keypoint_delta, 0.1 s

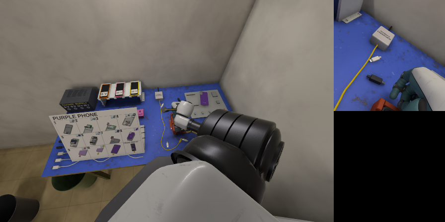R 42 701 462, -11 99 -3, -12 2 99, 12, tips 16 28 103, 18 67 108, 6 43 74, -10 41 66, -21 39 60. Base. Head -47 55. Camera 736, 0 82 57, 100 0 0

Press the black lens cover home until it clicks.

R501518500501500495501501504t502497505i499500499m500500500r500500499l500500500 B500500500
